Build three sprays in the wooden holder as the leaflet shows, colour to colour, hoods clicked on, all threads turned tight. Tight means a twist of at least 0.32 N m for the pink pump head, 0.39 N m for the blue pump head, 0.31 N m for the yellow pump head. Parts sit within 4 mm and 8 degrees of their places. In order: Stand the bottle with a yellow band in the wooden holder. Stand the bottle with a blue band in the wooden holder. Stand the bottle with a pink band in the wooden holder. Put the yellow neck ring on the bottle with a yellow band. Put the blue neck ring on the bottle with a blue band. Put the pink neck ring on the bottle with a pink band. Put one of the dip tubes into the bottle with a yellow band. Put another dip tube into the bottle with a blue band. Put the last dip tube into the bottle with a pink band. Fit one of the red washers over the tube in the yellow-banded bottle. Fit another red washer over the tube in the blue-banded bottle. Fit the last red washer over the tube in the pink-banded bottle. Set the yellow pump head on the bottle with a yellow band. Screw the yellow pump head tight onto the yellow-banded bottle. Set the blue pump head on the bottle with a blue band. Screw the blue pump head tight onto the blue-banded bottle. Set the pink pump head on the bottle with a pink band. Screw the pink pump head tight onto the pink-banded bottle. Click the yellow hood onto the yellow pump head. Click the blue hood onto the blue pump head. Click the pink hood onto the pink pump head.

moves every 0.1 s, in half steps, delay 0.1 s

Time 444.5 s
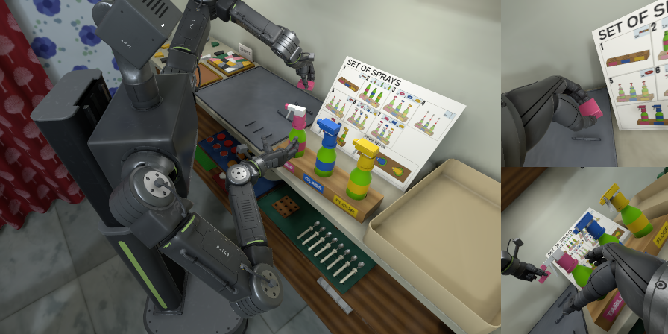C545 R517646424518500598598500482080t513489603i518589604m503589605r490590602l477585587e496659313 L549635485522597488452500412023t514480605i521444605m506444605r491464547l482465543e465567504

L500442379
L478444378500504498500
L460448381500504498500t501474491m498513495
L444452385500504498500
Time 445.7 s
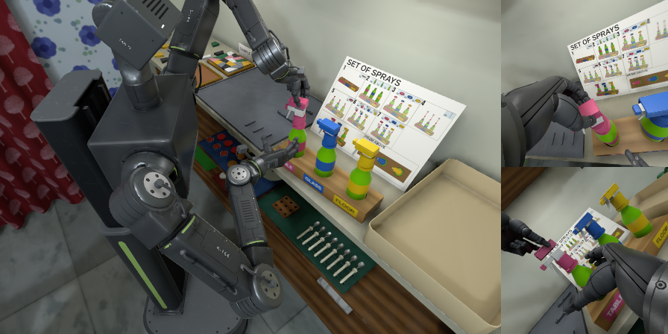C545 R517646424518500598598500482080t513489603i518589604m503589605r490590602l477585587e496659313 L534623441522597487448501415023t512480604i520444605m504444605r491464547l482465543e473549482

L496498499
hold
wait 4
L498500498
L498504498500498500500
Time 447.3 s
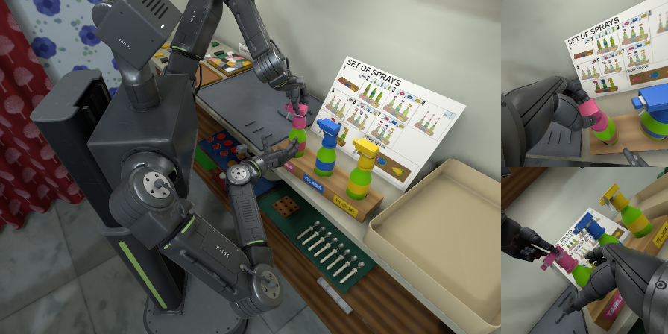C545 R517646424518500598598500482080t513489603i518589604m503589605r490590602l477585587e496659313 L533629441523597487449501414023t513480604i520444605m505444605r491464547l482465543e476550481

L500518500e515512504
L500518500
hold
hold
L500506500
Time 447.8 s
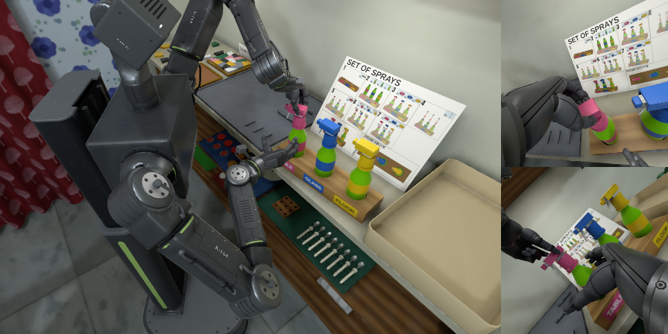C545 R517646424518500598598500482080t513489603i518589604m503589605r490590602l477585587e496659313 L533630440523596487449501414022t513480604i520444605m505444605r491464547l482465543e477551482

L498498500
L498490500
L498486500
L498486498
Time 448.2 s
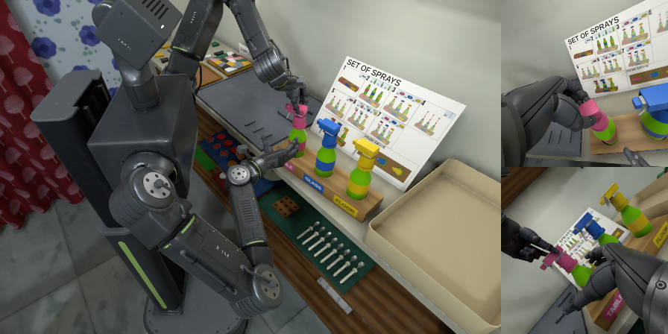C545 R517646424518500598598500482080t513489603i518589604m503589605r490590602l477585587e496659313 L534629441522597487449500414023t512480604i520444605m504444605r491464547l482465543e476550482

hold
Lt503473490m500514494
hold
hold
hold
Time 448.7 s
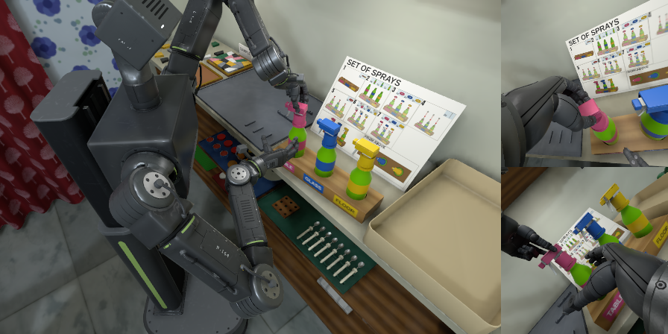C545 R517646424518500598598500482080t513489603i518589604m503589605r490590602l477585587e496659313 L534628441522597487449500414023t512480604i520444605m505444605r491464547l482465543e476550482

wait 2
L494500499
L494502499500500502500
L494504501
hold
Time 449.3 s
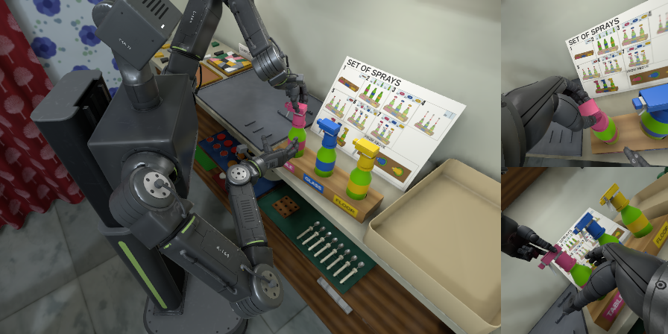C545 R517646424518500598598500482080t513489603i518589604m503589605r490590602l477585587e496659313 L533628441521597487449500414023t512480604i520444605m505444605r491464547l482465543e476550482

L496506499
L498508498
L498506498
hold
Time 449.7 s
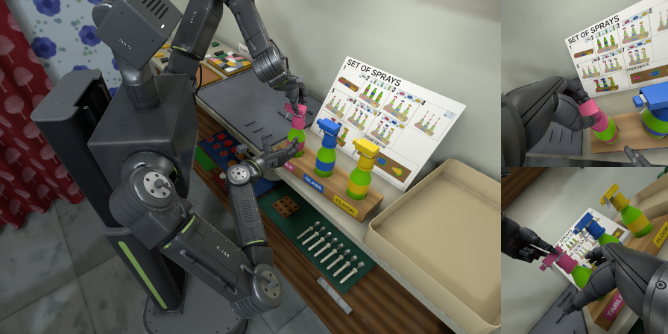C545 R517646424518500598598500482080t513489603i518589604m503589605r490590602l477585587e496659313 L533629441521597487449500414023t512480604i520444605m505444605r491464547l482465543e476550482

hold
hold
Lt504474491
hold
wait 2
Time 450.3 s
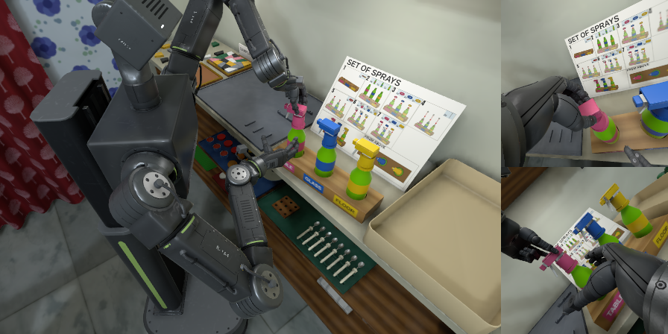C545 R517646424518500598598500482080t513489603i518589604m503589605r490590602l477585587e496659313 L533629441521597487449500414023t513480604i520444605m505444605r491464547l482465543e476550482

hold
hold
hold
hold
hold
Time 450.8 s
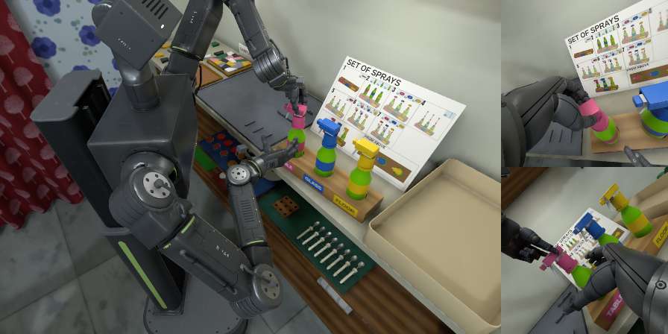C545 R517646424518500598598500482080t513489603i518589604m503589605r490590602l477585587e496659313 L533629441521597487449500414023t514480604i520444605m505445605r491464547l482465543e476550482

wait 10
Lt501473490i498512496
hold
hold
hold
hold
hold
hold
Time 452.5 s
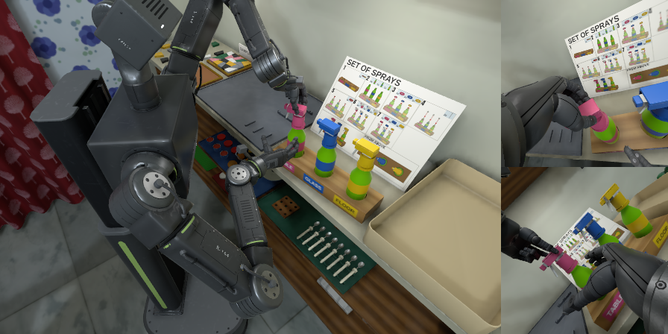C545 R517646424518500598598500482080t513489603i518589604m503589605r490590602l477585587e496659313 L533629441521597487449500414023t513480604i520444605m505445605r491464547l482465543e476550482

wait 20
L498496500
L498494500500502500500
L498494500500514500500
L500494500500528500500
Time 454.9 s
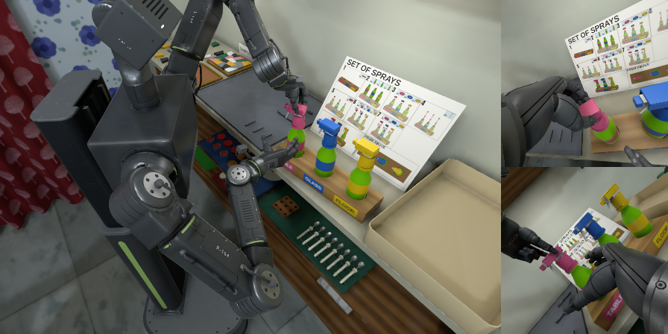C545 R517646424518500598598500482080t513489603i518589604m503589605r490590602l477585587e496659313 L533629441521597487448500415023t513480604i520444605m505444605r491464547l482465543e476550483

L500496500500536500500
L500496500500538500500
L500498500500534500500
L500500500500528500500
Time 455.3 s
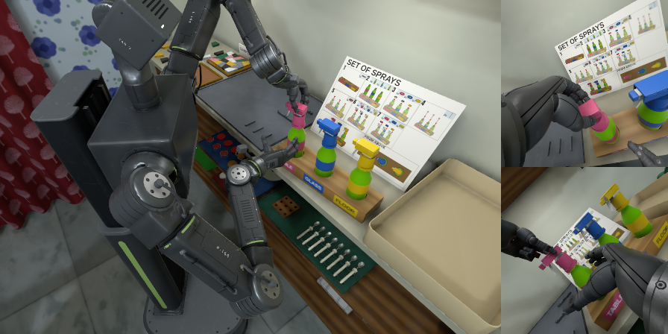C545 R517646424518500598598500482080t513489603i518589604m503589605r490590602l477585587e496659313 L533628441518597483431500427023t513480604i520444605m505444605r491464547l482465543e472554489

L500504498
L498508498498508498500
hold
L498504498500500500500
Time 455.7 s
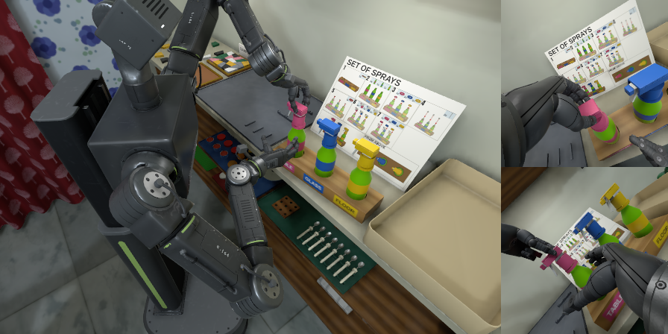C545 R517646424518500598598500482080t513489603i518589604m503589605r490590602l477585587e496659313 L533629441516597481424500435023t513480604i520444605m505445605r491464547l482465543e471556492

hold
hold
hold
hold
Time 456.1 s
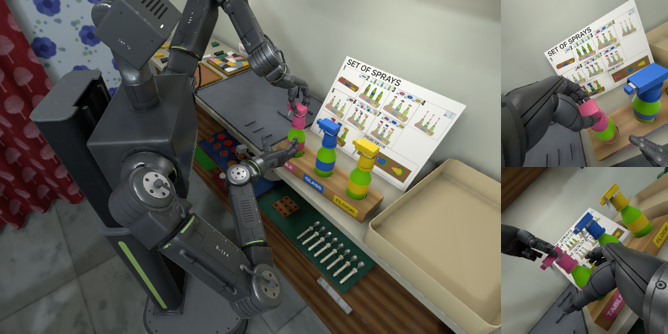C545 R517646424518500598598500482080t513489603i518589604m503589605r490590602l477585587e496659313 L533629441516597481424500435023t513480604i520444605m505445605r491464547l482465543e471555492

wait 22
L498500500
L498496500i499511497m499514494
L500496498500500500500
L501496496
L501498496
L500500498
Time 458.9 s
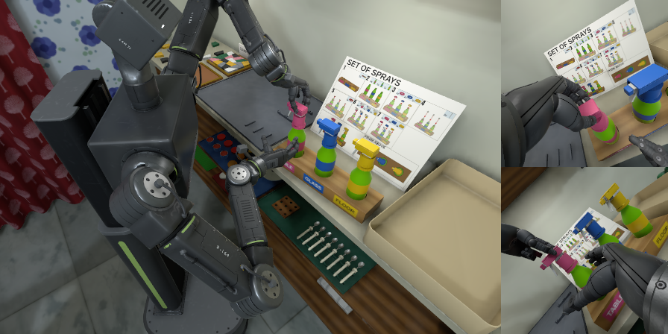C545 R517646424518500598598500482080t513489603i518589604m503589605r490590602l477585587e496659313 L534629440516597481424499435023t513480604i520444605m504445605r491464547l482465543e471555491

L498504498
L498508498
hold
hold
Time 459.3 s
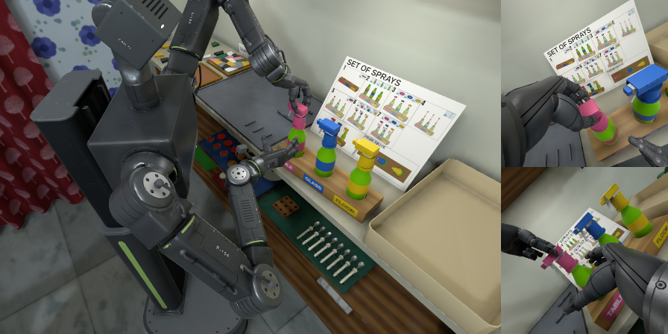C545 R517646424518500598598500482080t513489603i518589604m503589605r490590602l477585587e496659313 L534629440516597481424500435023t513480604i520444605m504445605r491464547l482465543e472555491

hold
Lt501474491
hold
L498506500
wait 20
Lt500478493i499510497m501512495
Lt500490498i500504499m500505498
L498504498t500501500i500499500m499500500
Lm499499500
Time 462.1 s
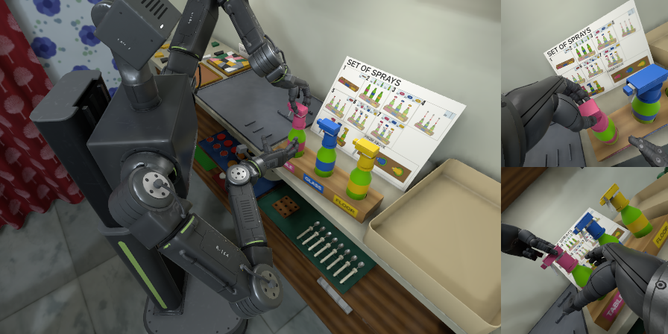C545 R517646424518500598598500482080t513489603i518589604m503589605r490590602l477585587e496659313 L534629440516597481424500435025t513481605i521444605m504444605r491464547l482465543e472555491

Lt500501500i500498500m500498500
L498500500t500501500i500497500m500497500
L498492500t500504500i500495500m500495500
L498484498t500508500i500491500m500490500r500501504l500501503
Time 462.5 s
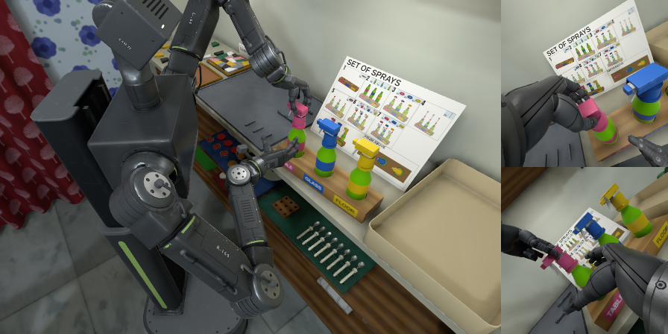C545 R517646424518500598598500482080t513489603i518589604m503589605r490590602l477585587e496659313 L534629440516597481424499435031t513484605i521440605m504441605r491464547l482465543e471555491

L498474498t500512500i499487500m501486500r500501503
L498464498t500509500r500501505l501502503
L494448501t500505500r500501504l501501503
L485436508i500498500r500501504l500501503
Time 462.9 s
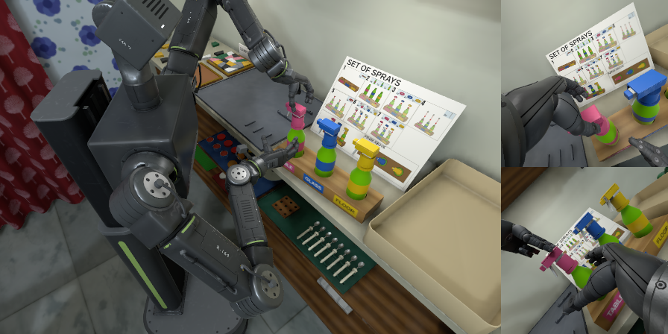C545 R517646424518500598598500482080t513489603i518589604m503589605r490590602l477585587e496659313 L534624441516597481424499435054t513494605i520428605m505427605r492466553l482467547e468554492

L465438523l500500502
L443448539r500500502e417508539
L432464546l500500501e402506535
L432474546e399504525
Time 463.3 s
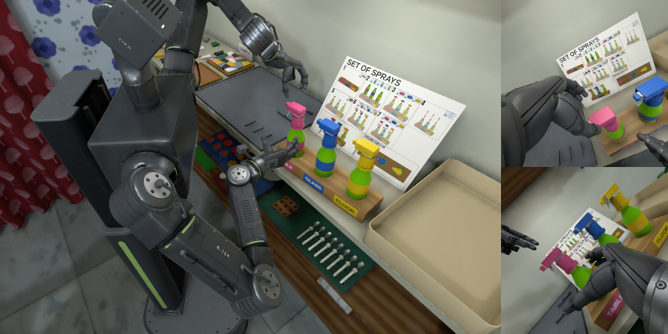C545 R517646424518500598598500482080t513489603i518589604m503589605r490590602l477585587e496659313 L526614446516597480424500435055t513495605i520427605m505427605r492466555l482467549e454555498

L441482539e411506515
L454486529e428504509
L472492518e456502503
hold
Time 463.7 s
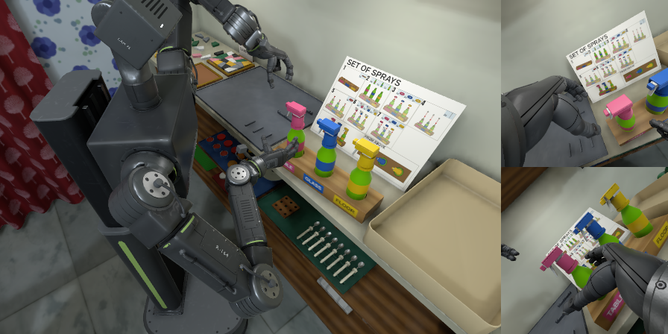C545 R517646424518500598598500482080t513489603i518589604m503589605r490590602l477585587e496659313 L517611452516597480424500435055t513495605i520427605m505427605r492466556l482468550e441556500

L494498501
hold
hold
hold
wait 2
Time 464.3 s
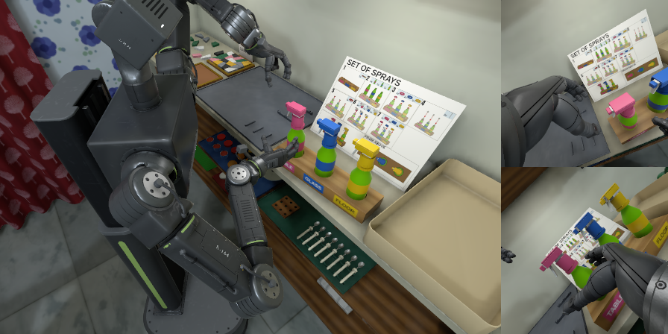C545 R517646424518500598598500482080t513489603i518589604m503589605r490590602l477585587e496659313 L517611453516597481424499435055t513495605i520427605m505427605r492466556l482468550e440556500

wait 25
R497498494
R494494475
R489490451
R485484427
R483482416
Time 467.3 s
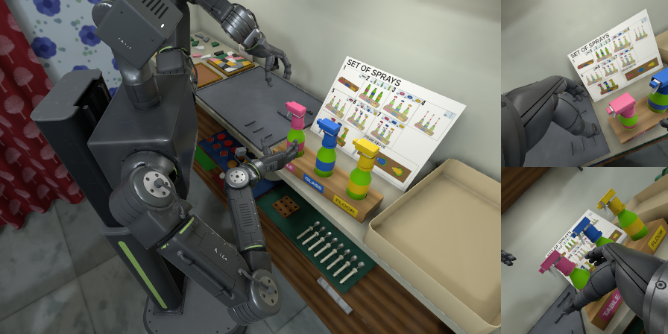C545 R516645417518501598598500482080t513489603i518589604m503589605r490590602l477585587e494657306 L517611453516597481424499435055t513495605i520427605m505427605r492466556l482468550e440556500

R484482419
R486486433
R490490459
R493496481
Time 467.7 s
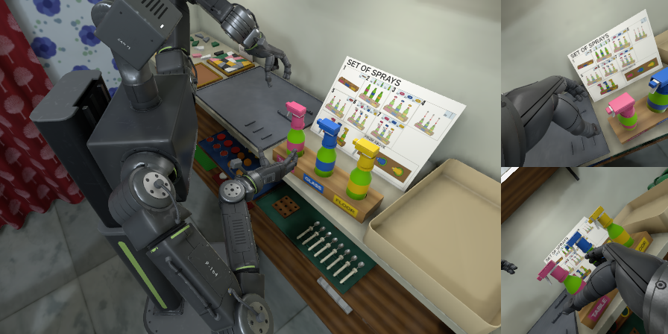C545 R514642405518501598598500482080t513489603i518589604m503589605r490590602l477585587e489652294 L517611453516597481424499435055t513495605i520427605m505427605r492466556l482468550e440556500

hold
hold
hold
hold
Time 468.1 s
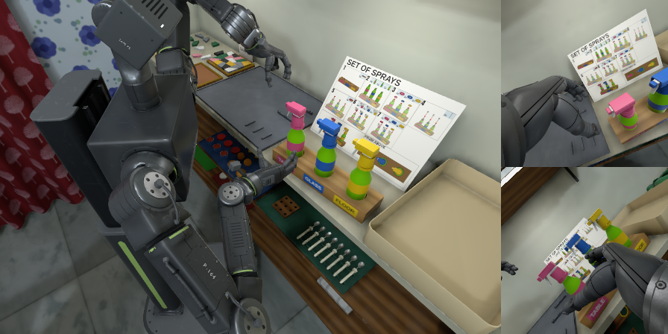C545 R513642404518500598598500482080t513489603i518589604m503589605r490590602l477585587e488652293 L517611453516597481424499435055t513495605i520427605m505427605r492466556l482468550e440556500

hold
hold
hold
hold
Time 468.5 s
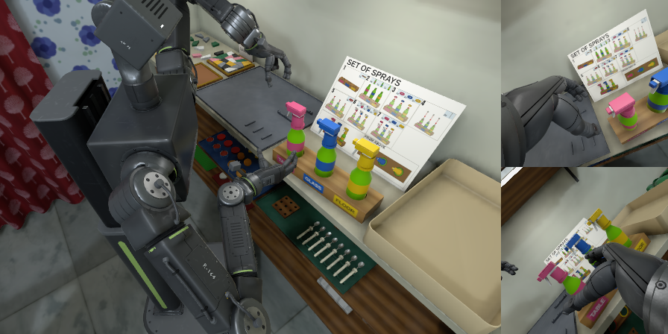C545 R513642404518500598598500482080t513489603i518589604m503589605r490590602l477585587e488652293 L517611453516597481424499435055t513495605i520427605m505427605r492466556l482468550e440556500

hold
hold
hold
hold
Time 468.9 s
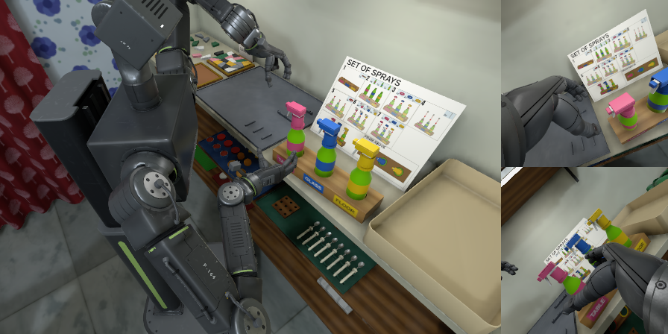C545 R513642404518500598598500482080t513489603i518589604m503589605r490590602l477585587e488652293 L517611453516597481424499435055t513495605i520427605m505427605r492466556l482468550e440556500

done
